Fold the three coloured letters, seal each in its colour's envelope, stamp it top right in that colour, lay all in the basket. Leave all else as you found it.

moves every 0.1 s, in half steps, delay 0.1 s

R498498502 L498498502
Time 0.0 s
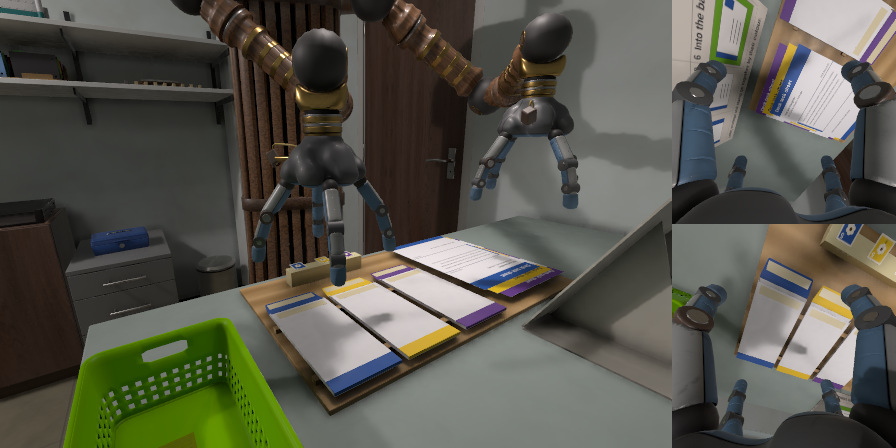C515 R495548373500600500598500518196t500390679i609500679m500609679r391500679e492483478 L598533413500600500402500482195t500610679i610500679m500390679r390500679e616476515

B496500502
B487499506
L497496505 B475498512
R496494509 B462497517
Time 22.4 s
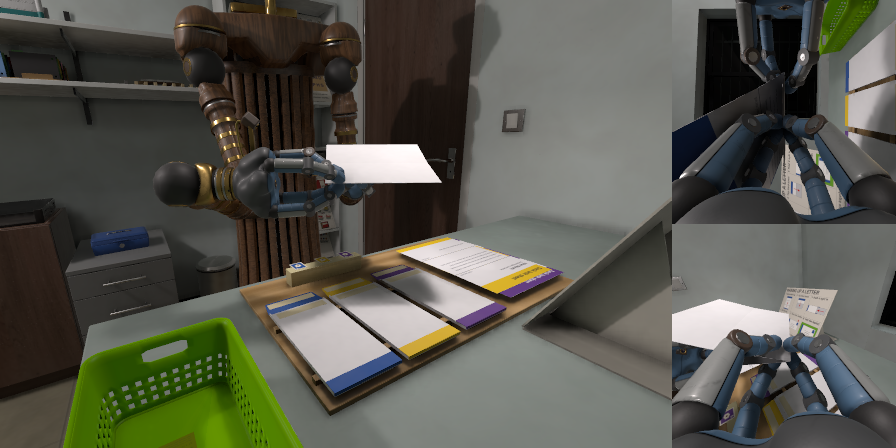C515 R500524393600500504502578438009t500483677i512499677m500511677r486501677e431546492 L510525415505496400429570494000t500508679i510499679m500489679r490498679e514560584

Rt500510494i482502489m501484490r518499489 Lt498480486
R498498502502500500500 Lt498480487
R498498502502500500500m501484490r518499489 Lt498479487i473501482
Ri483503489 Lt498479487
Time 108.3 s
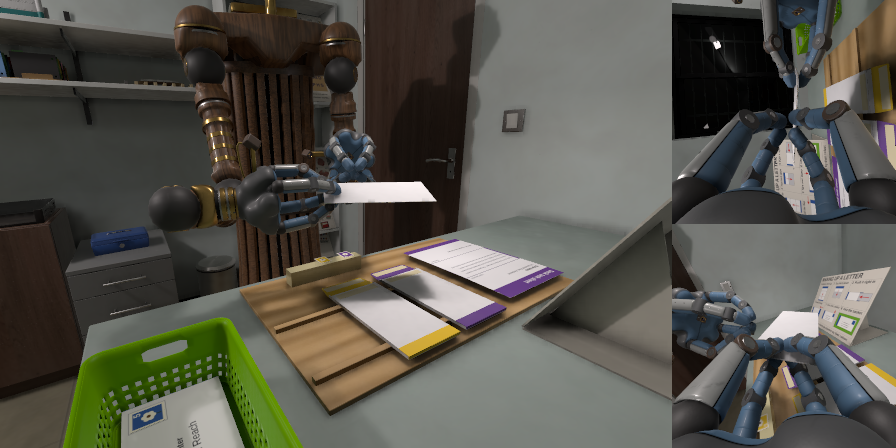C515 R497532404595498530517586451002t500488678i511499678m500510678r489500678e420546485 L511519425505518402428569509017t500523675i512502676m497487676r480503672e510561583

R477560519499522506500 L535508428527494513500r498498504
R476544535498524511500 L534534422526490521500t500501501m501496501r499499502
R478522545498526511500 L535544424526486530500i502500500e467476388
R479508551498528511500 L533548427526484532500
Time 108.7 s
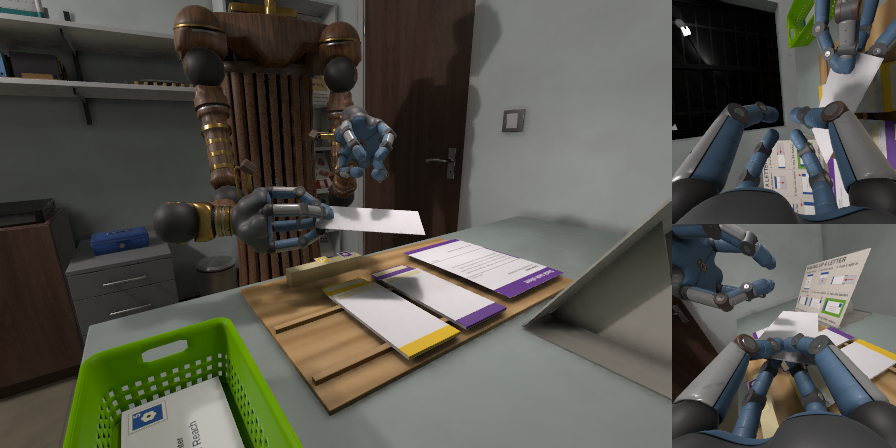C515 R493544407599504516505586449002t500488678i511499678m500510678r489500678e413553499 L518519410506535407420558517031t500526678i525500679m499475679r474500679e502559557

R479502553498528511500 L533548425527482534500
R481498552498526509500 L534548422526480532500
R481500550498526509500 L536550422528480527500
R481502550498526509500 L535552424526484521500
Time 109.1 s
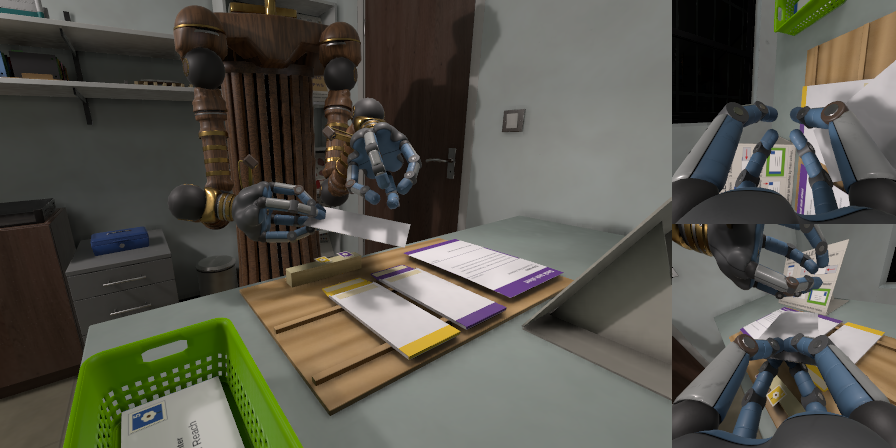C515 R489546417599513495486584448002t500488678i511499678m500510678r489500678e399560520 L525530393506555417407533515032t500526679i526500679m500474679r474500679e496551534

R481500552498526509500 L535550424525488516500
R484500554498526509500i475504484r527499481 L533550427524494508500
R483500552498528509500 L530552431522502500500
R483500552498528509500 L523556439517510491500
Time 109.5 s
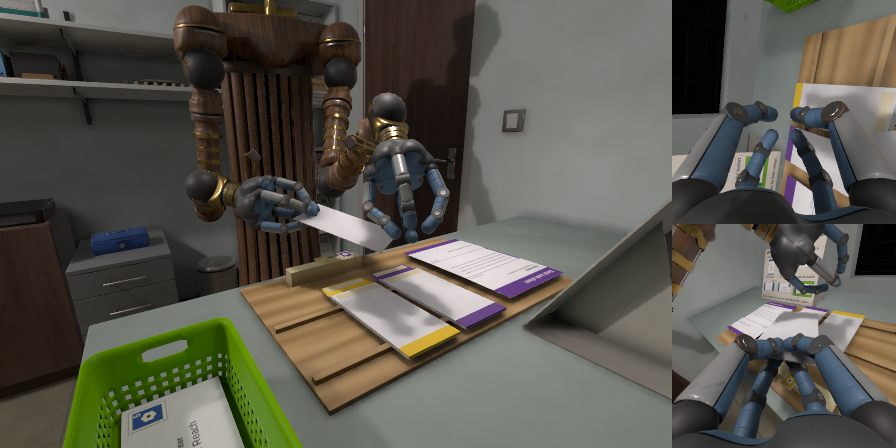C515 R485546427594521475469582452002t500488678i511499678m500510678r489500678e382560539 L532543376505571430403519512032t500526679i526500679m500474679r474500679e495539513

R483500552498526511500e437480563 L518556444512514486500
R483500552498526511500 L515556448507518482500
R483500552498526511500 L512556453503522481500
R485500552498526509500 L510558455501522482500
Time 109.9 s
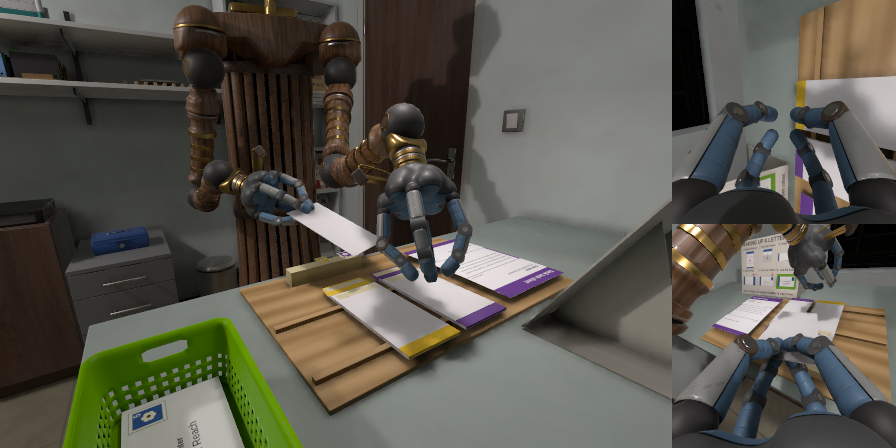C515 R480547438585528456453578459002t500488678i511499678m500510678r489500678e368556554 L536556362505578437407526524032t500526679i526500679m500474679r474500679e500529502

R487500549496526509500 L509558460499520484500
R488500543498522509500 L505552471498516488500
R490498532499518506500 L503546483499510492500
R495500517499510504500 L499536494499504494500
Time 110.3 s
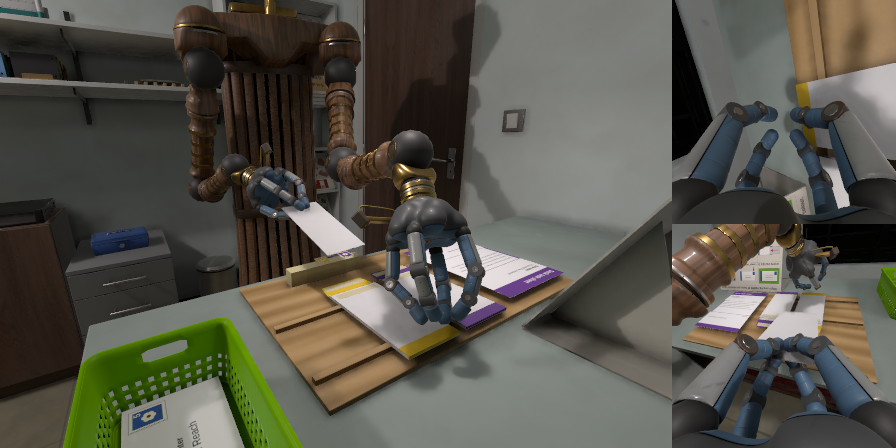C515 R477547447573533440441574468002t500488678i511499678m500510678r489500678e364551570 L537568353504578437415535538032t500526679i526500679m500474679r474500679e505524497

R499500506 L496526503
Ri475505483m499471479 L497520507
L497514507
L499508504
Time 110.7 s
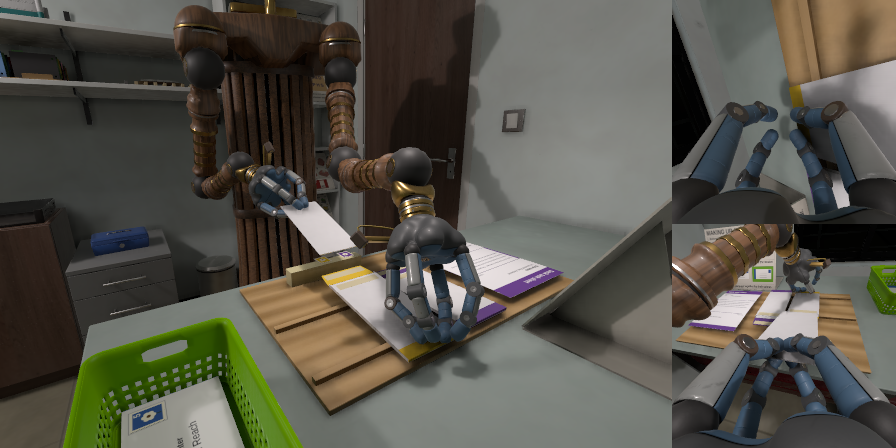C515 R476547449570534436438572470002t500488678i511500678m500510678r489500678e365550574 L537575352505578437416538540032t500526679i526500679m500474679r474500679e506525497

hold
L501504504
Lt500501501r498502501
Lt500502501
hold
R506502491 Lr497502501
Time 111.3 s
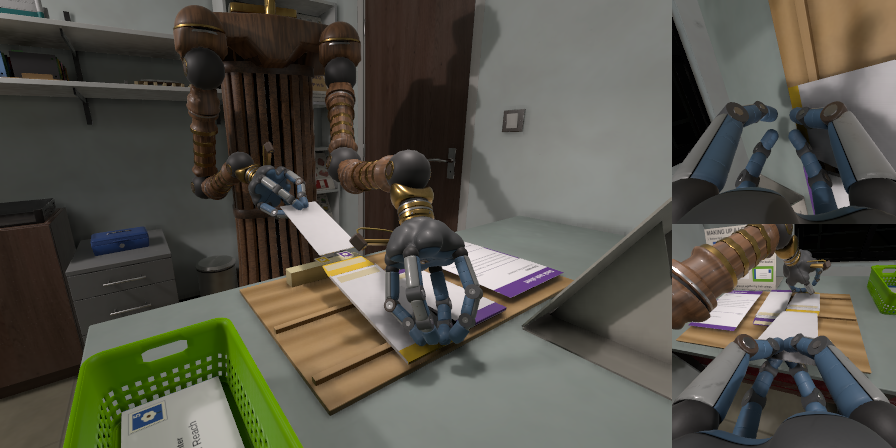C515 R476547449570534437438572470002t500489678i511500678m500510678r489500678e365550574 L537575352505577437416538540031t500525678i526500679m500474679r475499679e505525497

R518508468
R528512454500502500500e533526447 Lt500503501r497503501
R531512449
R527512462t499518488i476506483 Lr496503501
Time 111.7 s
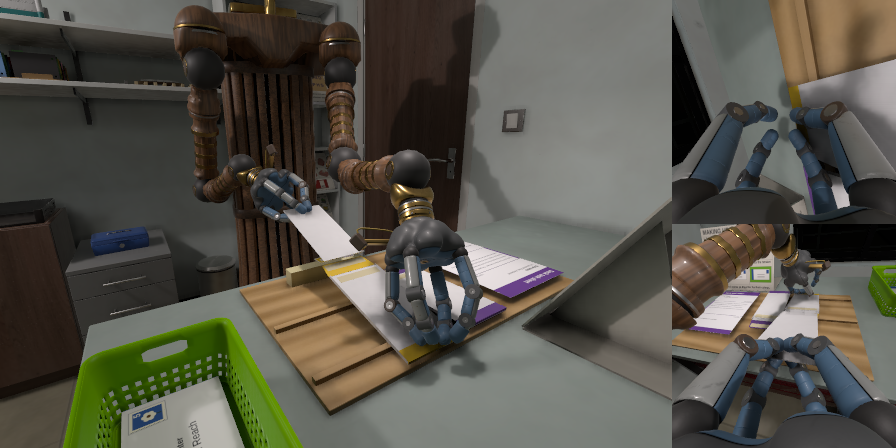C515 R479549443569534436438573471002t500489678i511500678m500510678r489500678e369553567 L537575352505577437416538540032t500525678i526500679m500474679r475499679e506525497

R517512481
R505514495 Lt500503502
R500516502
R500514502 Lr495502501
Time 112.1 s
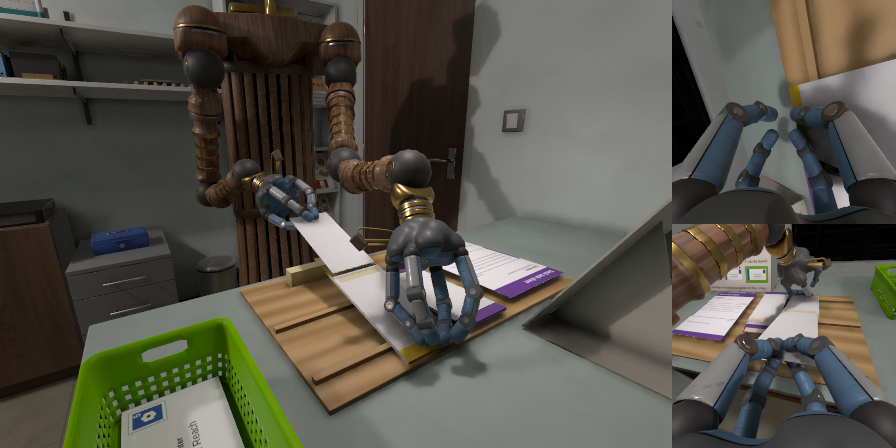C515 R483552437569534436438573471002t500489678i511500678m500510678r489500678e373555562 L537575352505577437416538540032t500526678i526500679m500474679r475500678e505525497

R500510502
R503508495 Lr495502502
R508506488
R513510483495500497500
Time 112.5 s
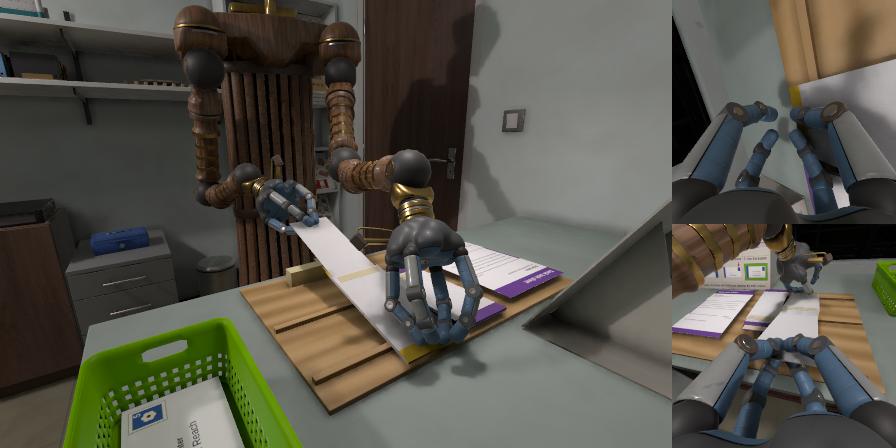C515 R483555436569534436438572471002t500489678i511500678m500510678r489500678e373555562 L537575352505577437416538540032t500526679i526500679m500474679r474500678e505525497

R518518478491500496500 Lt500504501
R519524472491500494500
R522522467493500495500
R524518467495500497500
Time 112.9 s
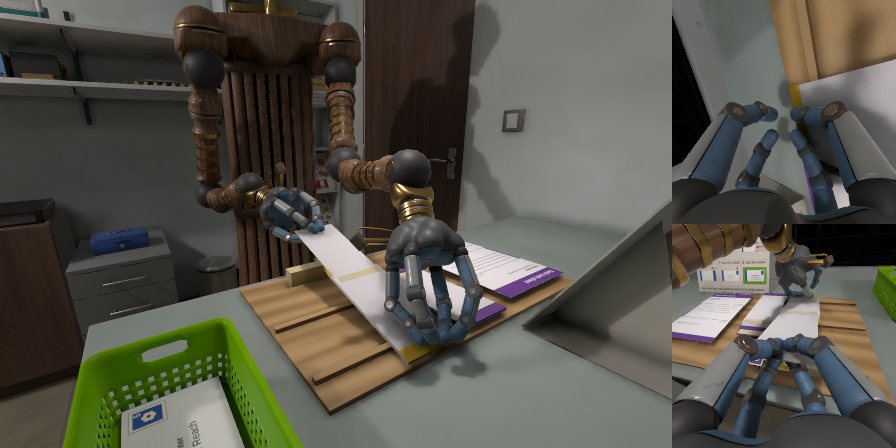C515 R487559431570528435440573467002t500489678i511500678m499510678r489500678e375557558 L537575352505577437416538540033t500526679i526500679m500474679r474500679e505525497

R522514467495500497500
R516508477
R506504491 Lt500503501
R502498500t499517488i477506484
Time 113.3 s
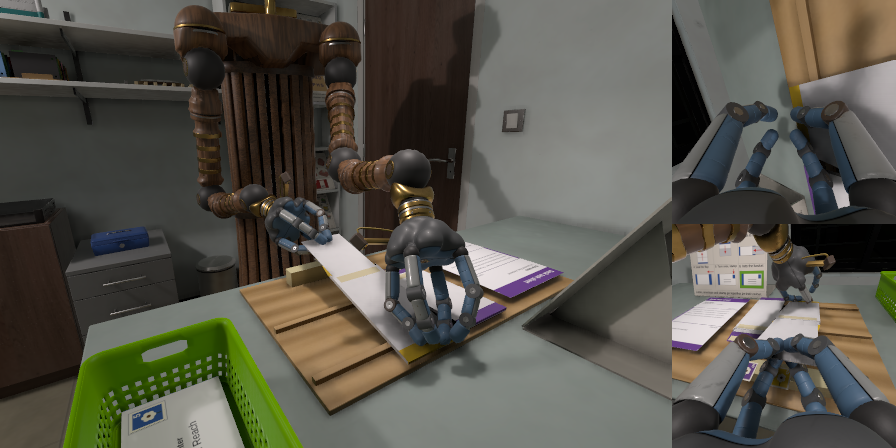C515 R492562423571525434442573465002t500489678i511500678m499510678r489500678e379558552 L537575352505577437416538540033t500527679i526500679m500474679r474500679e505525497

hold
R500498502
Rt499509495i488504493m500484490r515499491
Rt500500501i499500500m500499500r501500500
Rt500499500i501500500m500501500r499500500 Lt500502501r495502502
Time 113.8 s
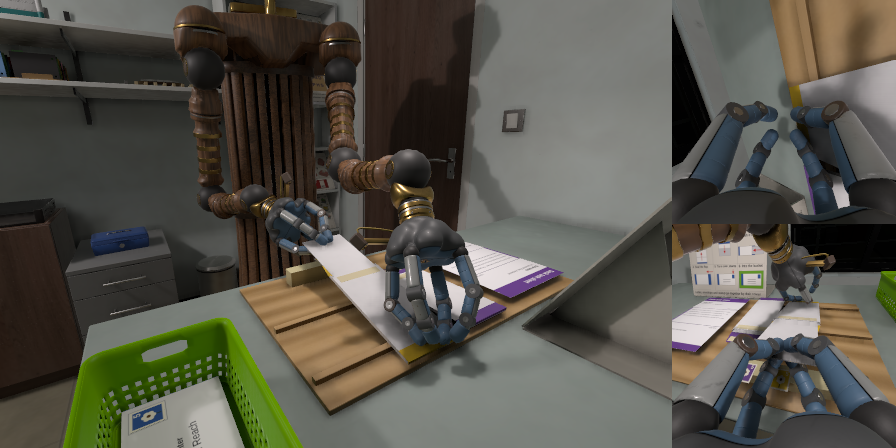C515 R492562423571525434442573465003t500488677i511500678m499510679r489500678e379558552 L537575352505577437416538540033t500527679i526500679m500474679r474500679e505525497

Rt500499499i501500499m500501499r499500499
Rt500499499i502501499m500501499r499500499
Rt500498499i502501499m500502499r498500499
Rt500491500i510501500m501510500r490500500
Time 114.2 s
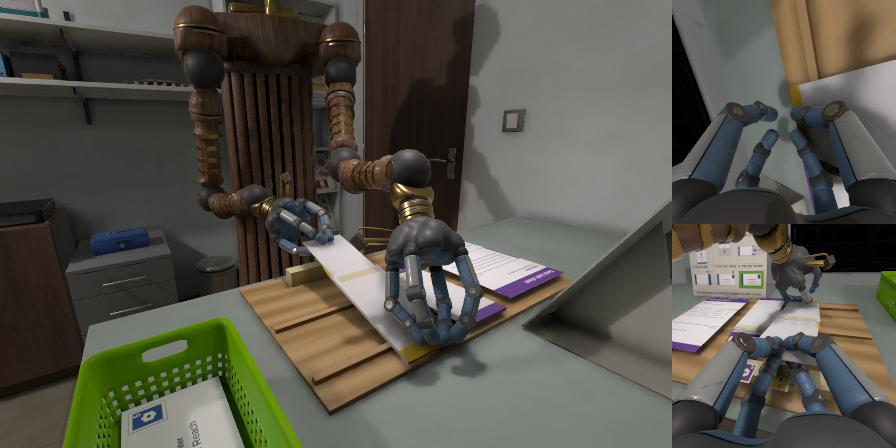C515 R492562423571525434442573465008t500486678i513499678m499513679r486500679e379558552 L537575352505577437416538540033t500527679i526500679m500474679r474500679e505525497

Rt500486501i514501501m501515500r486499500 Lt500502502
Rt500491501i510500501m501512500r489499500 Lr495501503
Ri505500501m500506501r495500501
Lt500502501
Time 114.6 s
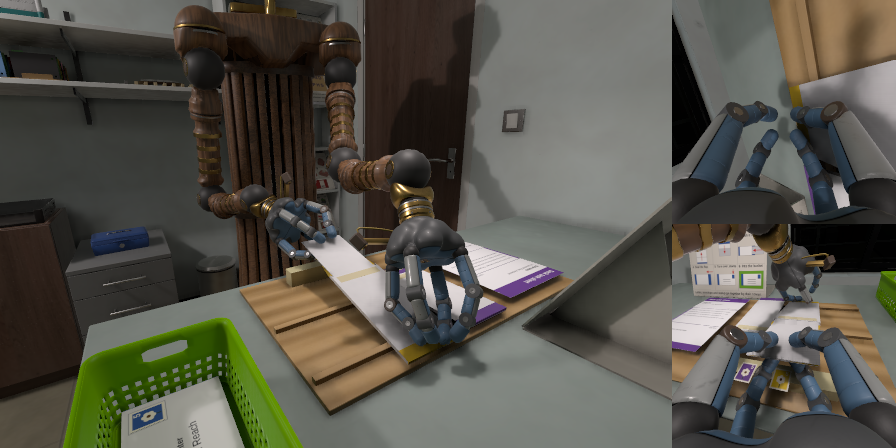C515 R492562423571525434442573465032t500474678i525500678m500525678r475500678e379558552 L537575352505577437416538540033t500526679i526500679m500474679r474500679e505525497

hold
R497498507m500499500 Lr495502502
R489494518
R483490528503500504500 Lr495502501
R480490534508500509500
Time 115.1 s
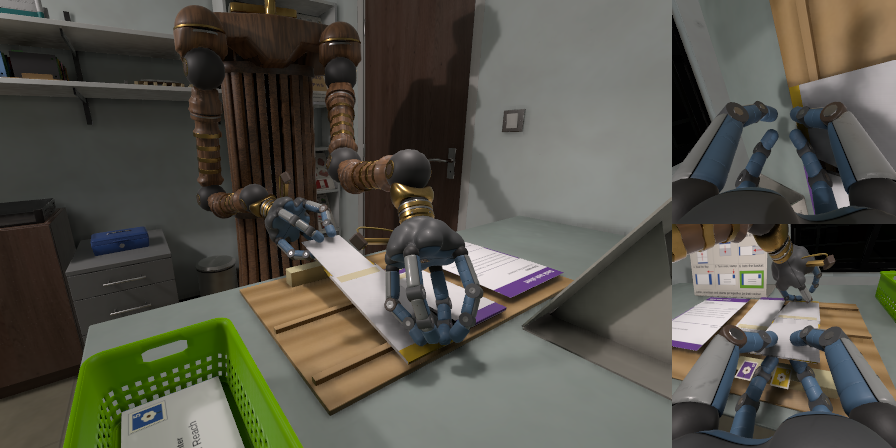C515 R491562425571525434442573465033t500474678i526500679m500526679r474500679e378558554 L537575352505577437416538540032t500526679i526500679m500474679r474500679e505525497

R486494531515502515500 Lt500503500
R492498520523502524500
R494498513526502530500
R496498511528502529500
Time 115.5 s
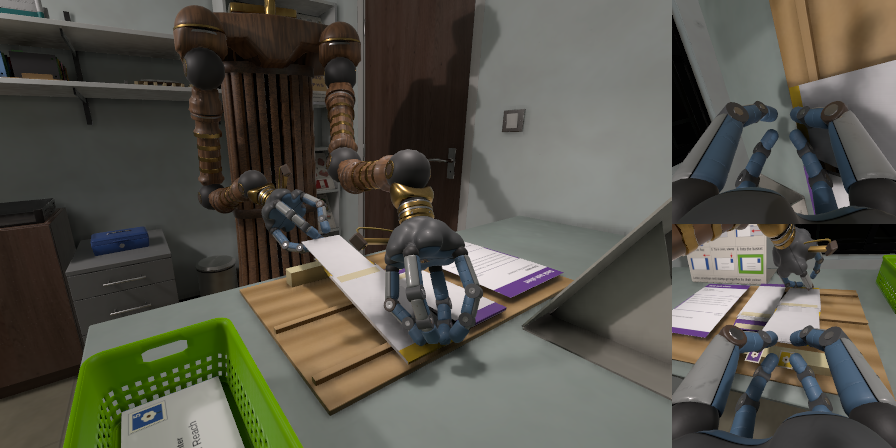C515 R487561431567540437433569473032t500474678i526500679m500526679r474500679e379558556 L537575352505577437416538540033t500526679i526500679m500474679r474500679e505525497

R497502507528504529500 Lt500502501
R502504500526504528500
R512504486518502521500
R523506469510500510500
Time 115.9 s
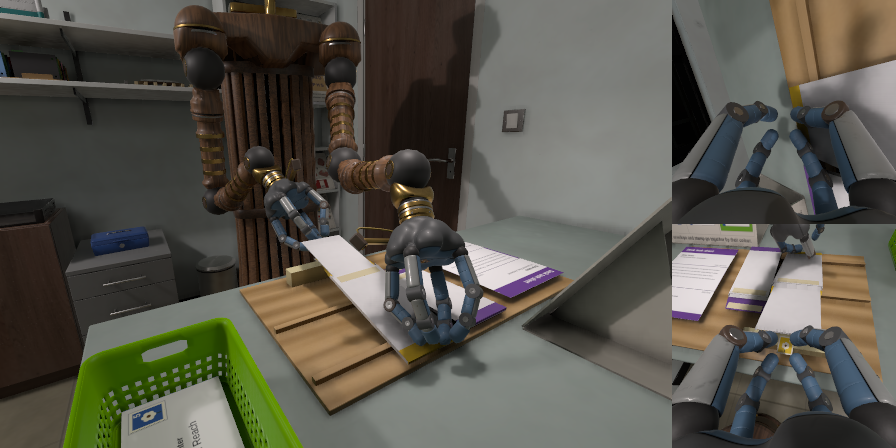C515 R486563432554564446419558488032t500474678i526500679m500526679r474500679e388560545 L537575352505577437416538540033t500527679i526500679m500474679r474500679e505525497

R532510455
R537512446
R538512442 Lt500501501
R538510440
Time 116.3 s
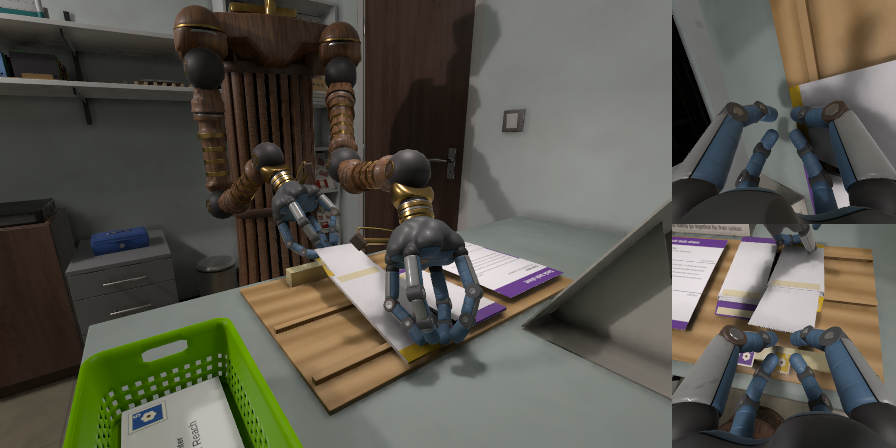C515 R492565423551569449417555490032t500474678i526500679m500526679r474500679e396561532 L537575352505577437416538540033t500527679i526500679m500474679r474500679e505525497

R534510441
R528510446
R522508453
R517506462
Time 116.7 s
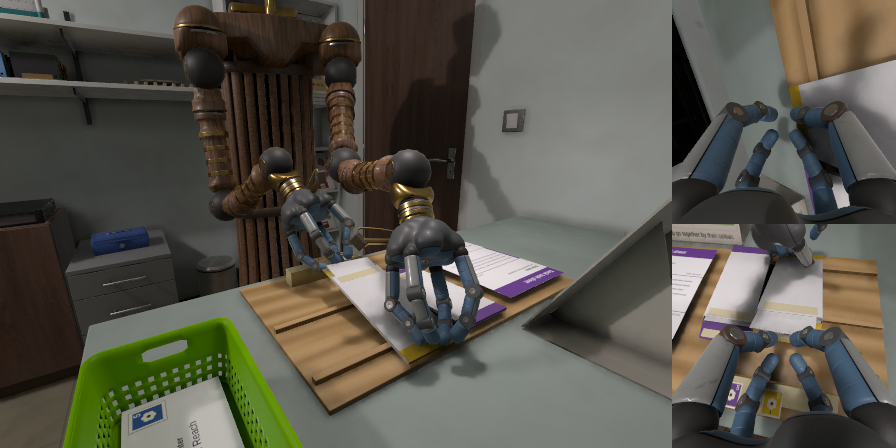C515 R500568409551569449417554490032t500474678i525500678m500526679r474500679e403560521 L537575352505577437416538540033t500526679i526500679m500474679r474500679e505525498

R513504473
R511504482 Lt500502501r495503502
R506502491
R504500497
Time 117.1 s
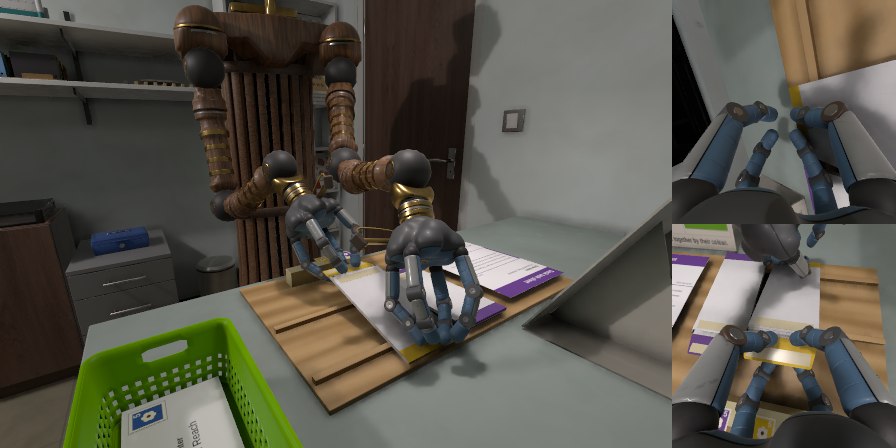C515 R503570402551569449417555490032t500474678i525500678m500526679r474500679e406558515 L537575352505577437416538540033t500526679i526500679m500474679r474500679e505525498

Ri501501501
R500498502
hold
R502492502
R505478503
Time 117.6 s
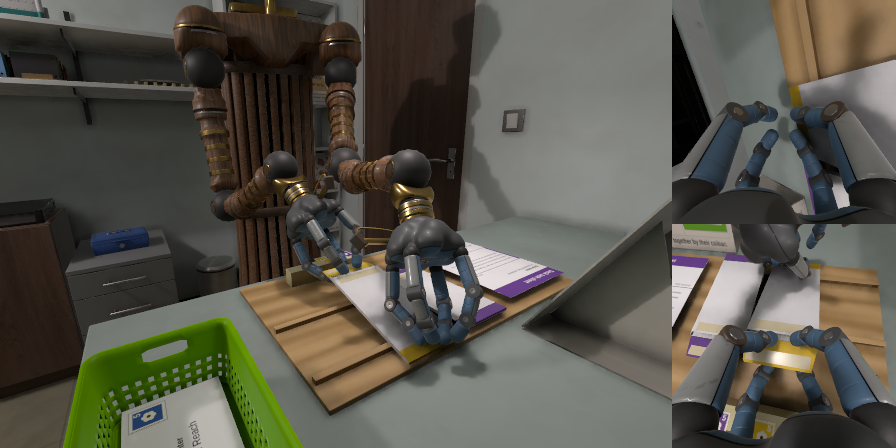C515 R503570402551569448417555490032t500474678i525500679m500526679r474500679e407558515 L537575352505577437416538540033t500526679i526500679m500474679r474500679e505525498

R504466501
R504462499
R507462493
R511466484
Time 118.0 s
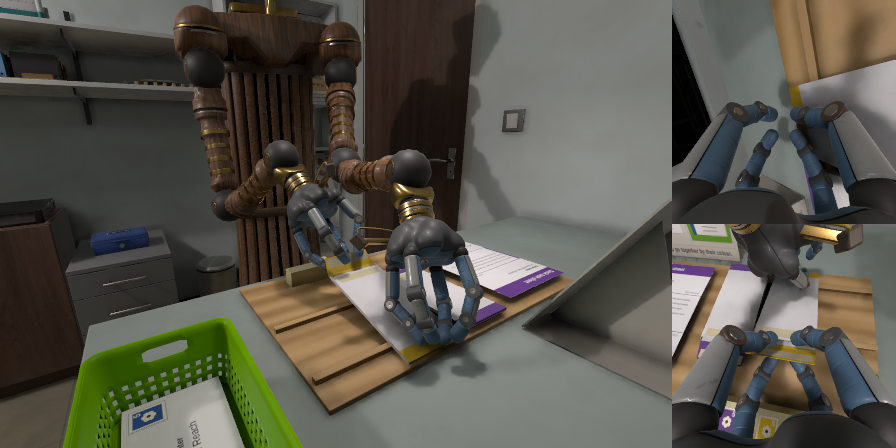C515 R504563402551569448417555490032t500474678i526500679m500526679r474500679e408558512 L537575352505577437416538540033t500526679i526500679m500474679r474500679e505525498

R514476477
R516488475 Lr496503502
R500496492
R476496523
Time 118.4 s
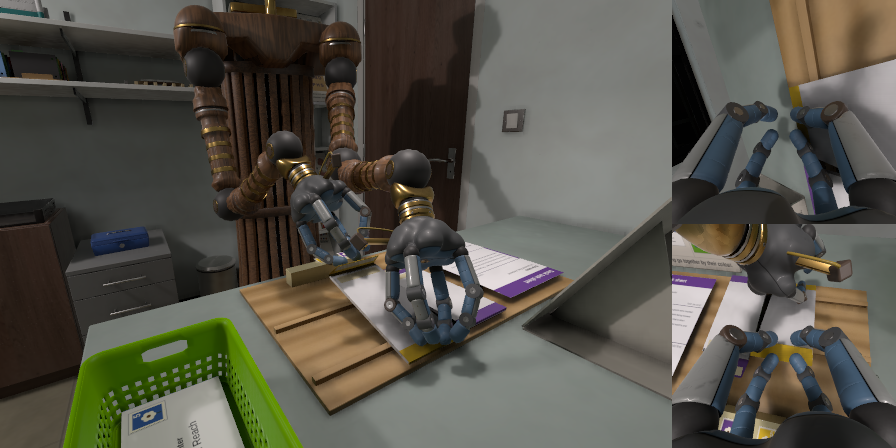C515 R507559396551569449417555490032t500474678i526500679m500526679r474500679e412556506 L537575352505577437416538540033t500526679i526500679m500474679r474500679e505525498

R463506540497498496500 Lr495503502
R464524533492496491500
R474538515487496486500
R488544492483494483500
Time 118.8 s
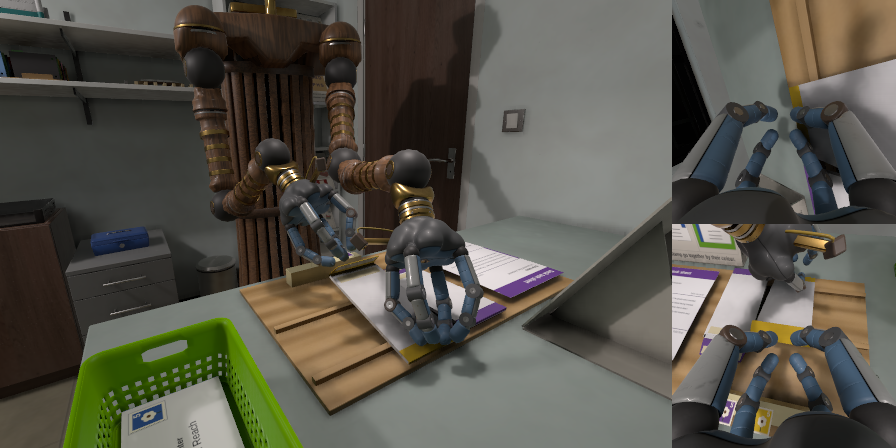C515 R500562403555565447419558486032t500474678i526500679m500526679r474500679e406558515 L537575352505577437416538540033t500526679i526500679m500474679r474500679e505525498

R497538474482490481500
R497526464486488478500
R501516461488488478500
R506512466488490480500
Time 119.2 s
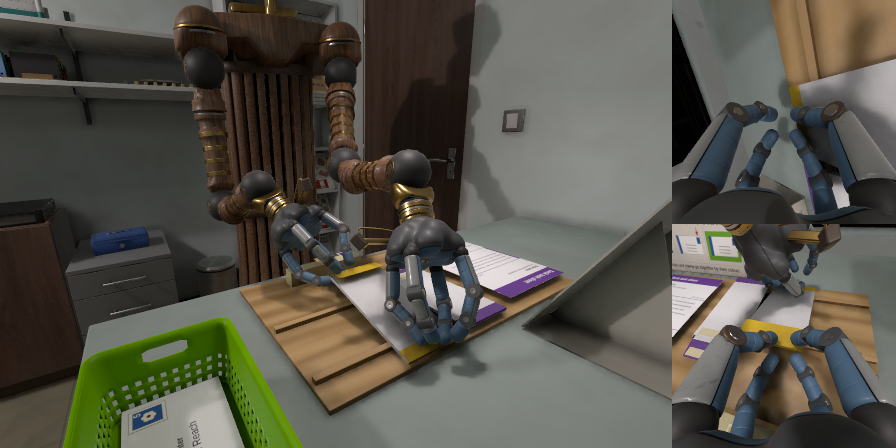C515 R500569397568549445430566474032t500474678i526500679m500526679r474500679e400560522 L537575352505577437416538540033t500526679i526500679m500474679r474500679e505525498

R505508475489494486500
R504502491 Lr495504501
R502498500
hold
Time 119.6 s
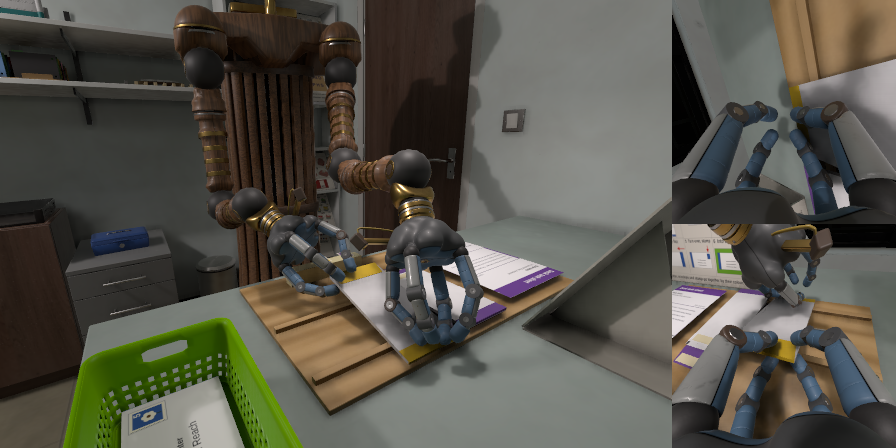C515 R501570392573540445437570467032t500474678i526500679m500526679r474500679e400560521 L537575352505577437416538540033t500526679i526500679m500474679r474500679e505525498

hold
Rt500504501i494500500m500495500r505500500
Lr495503502
Rt500505500i494500499m500494500r506500500
Rt500506499i493500499m500494499r506500499
Rt500506500i494500500m500494500r506500500
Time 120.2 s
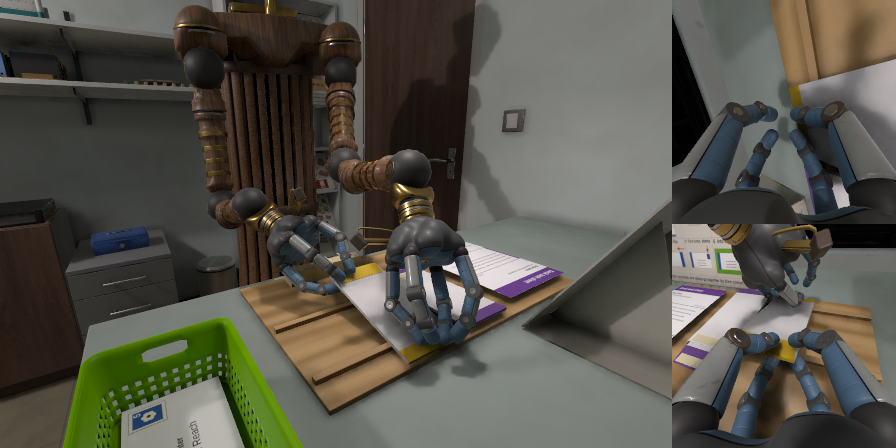C515 R501570392573540445437570467024t500478679i521500679m500521679r479500679e400560521 L537575352505577437416538540033t500526679i526500679m500474679r474500679e505525498

Rt500505500i495500500m500494500r506500500
Rt500505500i500500499m500495500r505500500
Rt500506496i489500494m501490494r510499494
Rt500517489i472500482m501474482r526499482
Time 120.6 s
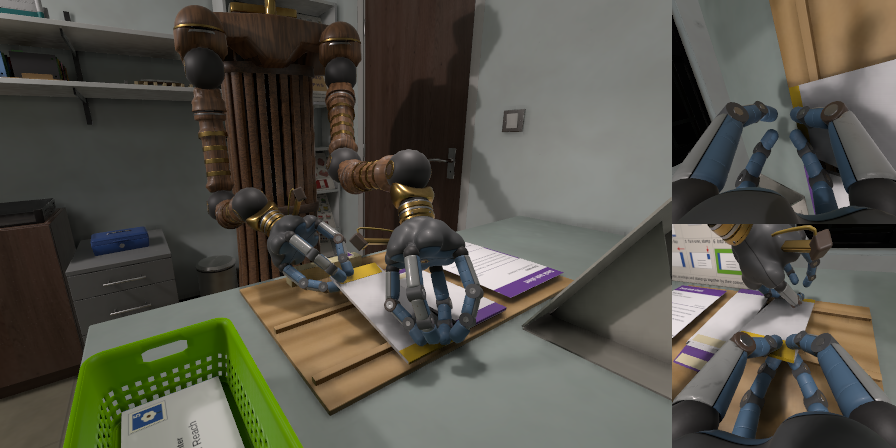C515 R501570392573540445437570467013t500484680i517500680m499516680r484501680e400560521 L537575352505577437416538540033t500526679i526500679m500474679r474500679e505525498

Rt500527480i460501469m501461468r539499468
Rt500529478i461503468m502460466r540498466
Ri463505470m503461467r539497467
Rt500527480i464506470r538496467 L501494508
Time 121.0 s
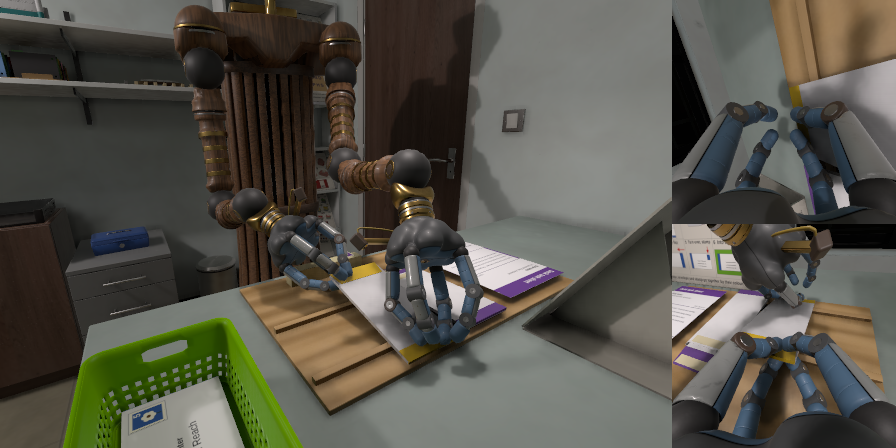C515 R501570392573540445437570467007t500487677i511497676m498513677r487502677e400560521 L537575352505577437416538540033t500526679i526500679m500474679r474500679e505525498

Rm504461467 L504472511
Ri464507470r538495467 L510446521t500500499r496502502
L516426530t500499499r502498499
L524418538r504497498
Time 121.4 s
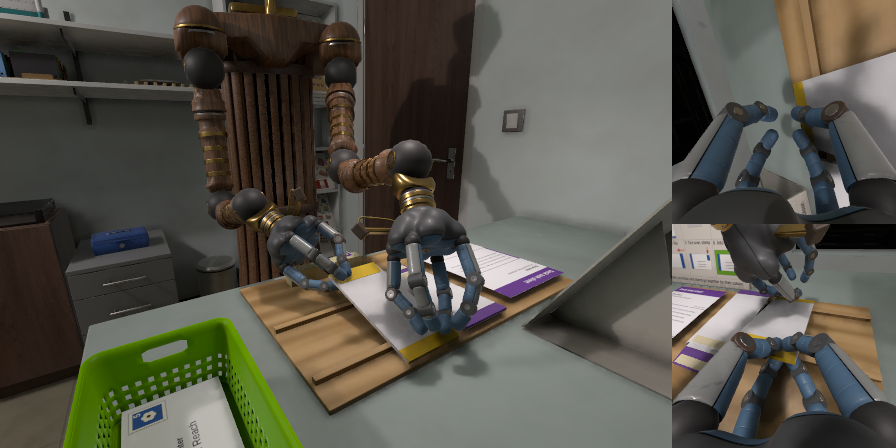C515 R501570392573540445437570467006t500487677i511497676m498513677r487502677e400560521 L538569354505577437416538540034t500528679i526500679m500474679r469503680e505527499

Ri464508471r538494468 L526418540t500499500e498502502
L525430538
L520442533
Ri465510471m505461467r539493467 L515462524r501500500
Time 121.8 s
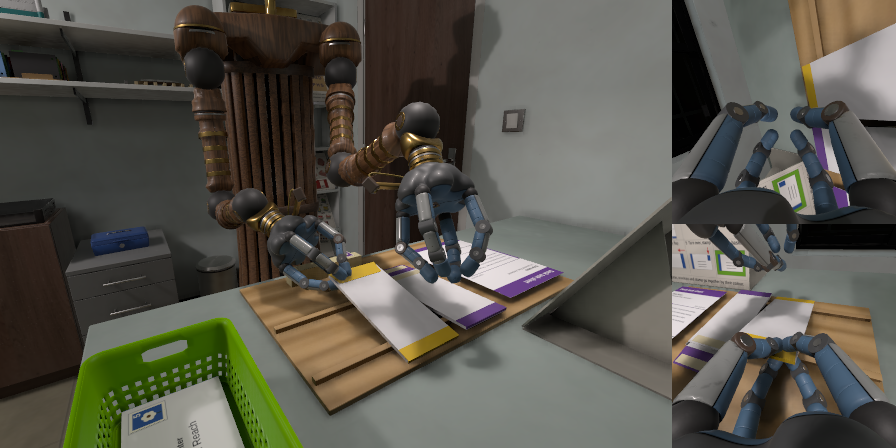C515 R501570392573540445437570467006t500487677i511497676m498513677r487502677e400560521 L543552363505577436416538539033t500526679i526500679m500474679r473500679e504529501

L506482511
hold
hold
Rt499526480i465511471r539492467
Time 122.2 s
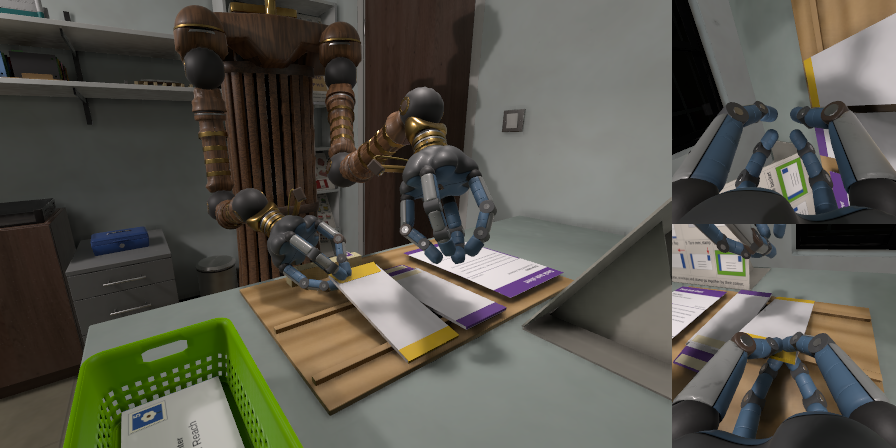C515 R501570392573540445437570467006t500487677i511497676m498513677r487502677e400560521 L545547365505577437416538540033t500526679i526500679m500474679r474500679e505529501

L500498502t500504501i506500503m500496501r494500503
Rt499526480i465512471m506461466r539491467 Lt500524507i533500508m500476506r467500508
Lt500551508i578500502m500446507r422500502
Lt500567501i598500485m500429500r402500485
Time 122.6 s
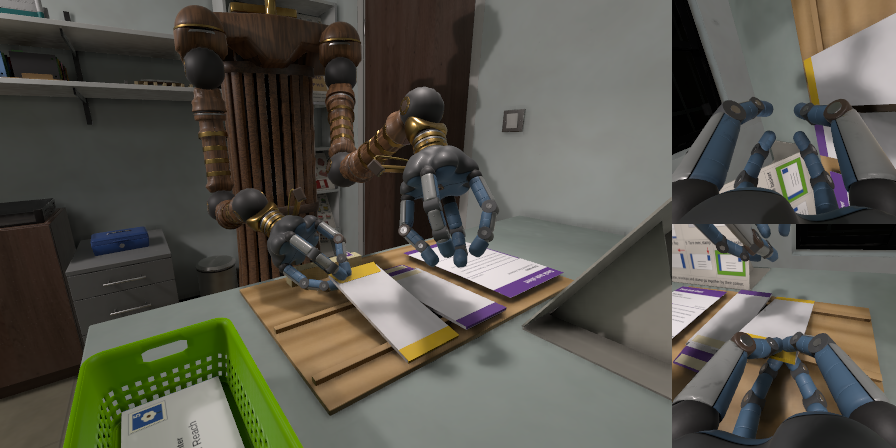C515 R501570392573540445437570467006t500487676i511497676m498513677r487502677e400560521 L545547365505577437416538540061t500541684i545500685m500461683r455500685e505529501

Rt499526480i465514471r539490466 Lt500556494i586500471m500439494r414500471
Lt500534492m500464492
Rt499526480i465515471 Lt500515495
Ri466516471m507461466r538489466 Li507500494r493500494
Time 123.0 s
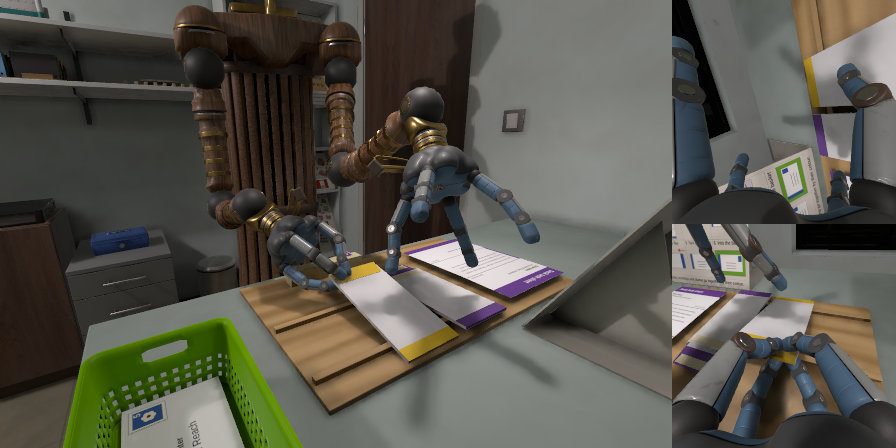C515 R501570392573539445437570467006t500487676i511497676m498513677r487502677e400560521 L545547365505577437416538540195t500607680i642500661m500393680r358500661e505529501

Rr538488466
Rt500525481 Lt500500499
R493486503500498500500i466517472 L502496512500498502500t500491500m500506500
R481464506496498499500t500526481 L503494526501494504500t500487500m500511500
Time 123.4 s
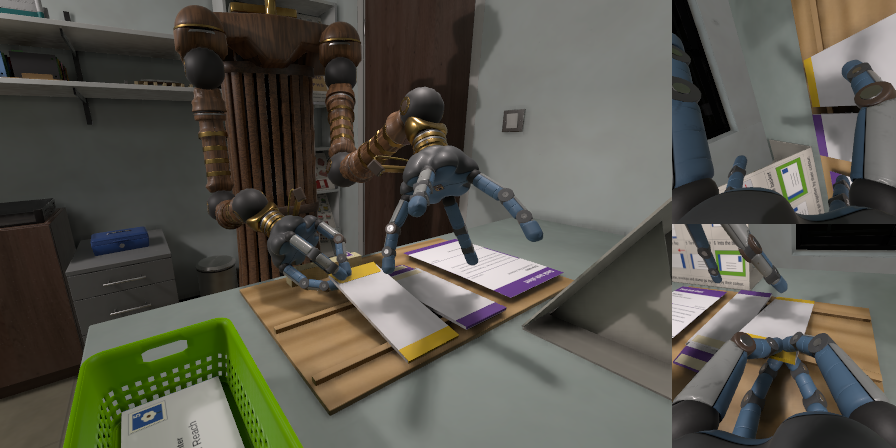C515 R501569392574539445437570466006t500487676i511497676m498513677r487502677e400560521 L545547366505578437416538539195t500610679i646500658m500390679r354500658e505529501

R465440507491498498500t499526481r539488467 L504490542503490504500t500488500m500511499
R452422505485498497500t498526481 L505486558503488504500t500492500m500510499
R441416499473496499500t498526480r538487467 L506484564503490504500t500495500m500511500
R433424492460494505500t498526480i466518471 L506486564501492504500t500496500m500512500
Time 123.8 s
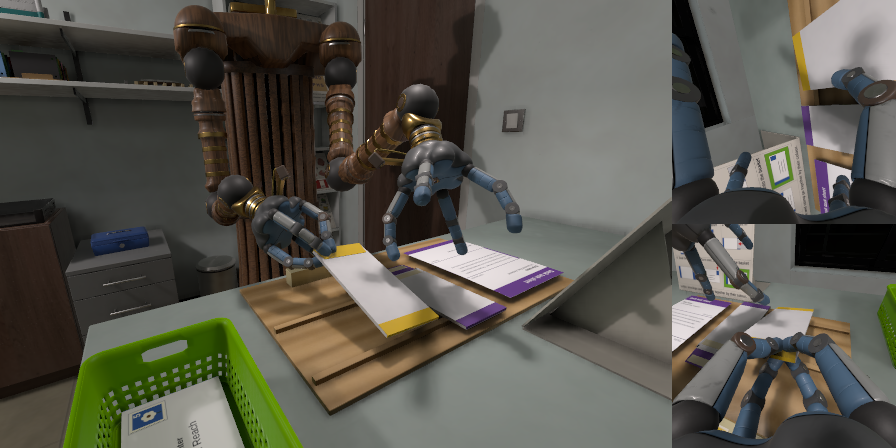C515 R492555393575532442439568459006t500487676i511497676m498512676r488502676e398560524 L546545376507579439412534533170t500595679i646500658m500405679r354500658e504533505

R428436485451494511500t498526480 L506488564500492502500t500495500m500512500
R425448480446492516500t498526480r538486467 L504490566500494500500t500493500m500512500
R420454476442492517500t498526480m507461467 L498490565500496500500t500492500m500512500
R422454476440494517500t498526480i466519471 L491494561500496500500t500492500m500512500
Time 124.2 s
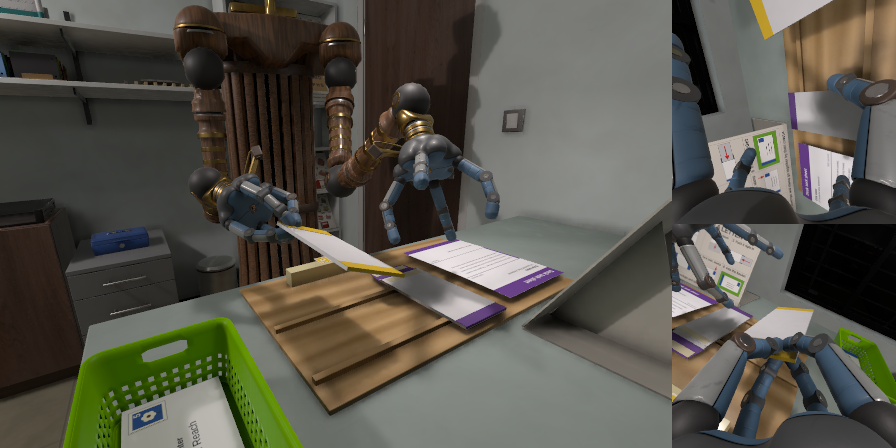C515 R476542389576518437436541434006t500487676i511497676m498512676r488502676e395561529 L548543390510578439410534529148t500588679i646500658m500420679r354500658e503539514

R427458477441496519500t498527480 L484496556500496500500t500492500m500512500
R435464480443496523500t498527480r538485467 L479500551498496500500t500492500m500512500
R446470484444496525500t498527480i466520472 L476502545498496500500t500492500m500512500
R455476486444498529500t498527480 L471504540500496500500t500492500m500512500
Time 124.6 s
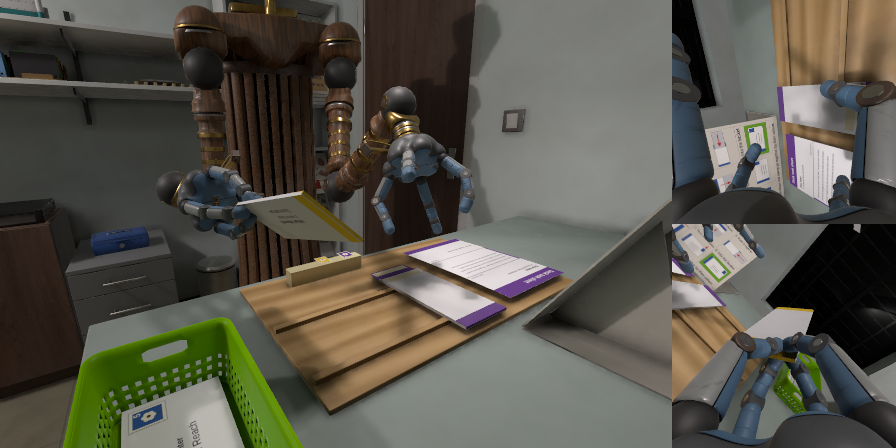C515 R460533384577502436436497423006t500487676i511497676m498512676r488502676e393561529 L544542402512577438409534525124t500577679i646500658m500434679r354500658e501546523

R463484489445502531500t498527480i466521472 L466506537500494500500t500492500m500512500
R470488493447504530500t498527480i466521471m508461467r538484467 L461510532500494502500t500489500m500512500
R475490495447504532500t498527480 L459510530503492504500t500488500m500512499
R479492496447504534500t498527480 L458510526503488506500t500488500m500512494
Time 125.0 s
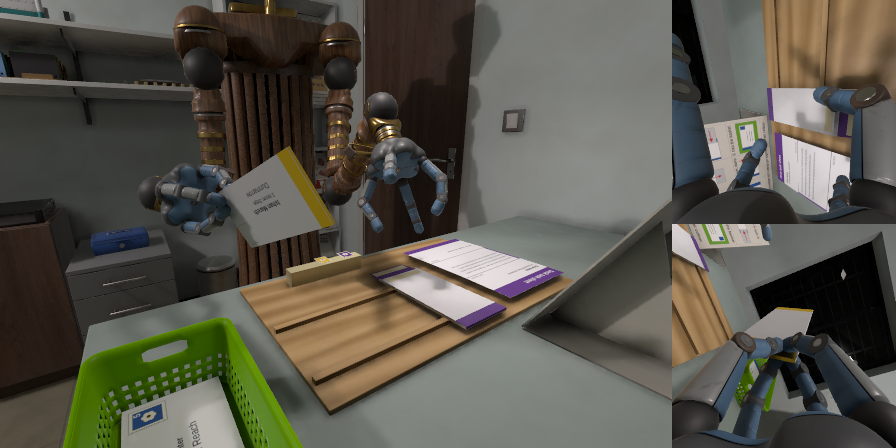C515 R452529382577494436442452434006t500487676i511498676m498512676r488502676e393561527 L536544409514577438408534521097t500565679i646500658m500449679r354500658e500550532

R483494495449506534500t498527480i466522471r538483467 L456512525505486507500t500488500m500512490
R483496495449506534500t498527480 L456510525505484507500t500488500m500511487
R483496497449506534500t498527480 L456510527508480509500t500487497m500510490
R486496499449506534500t498527480 L456510525508478513500t500487491m500504494
